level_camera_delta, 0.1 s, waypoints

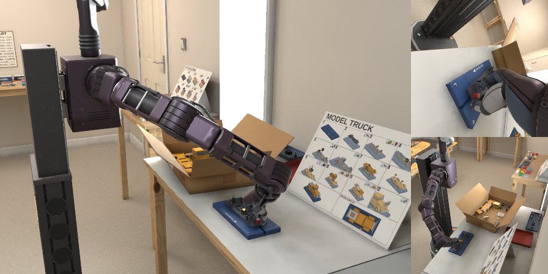R 141 540 1031, 26 94 22, -63 0 78, 8, tips 13 25 104, 13 55 105, 6 37 56, -8 34 50, -18 34 45. Base. Camera 575, 0 28 96, 100 1 0

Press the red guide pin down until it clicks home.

R500496500500500500501t500498501i500500501m499500502r500501501l500500502 B500500500
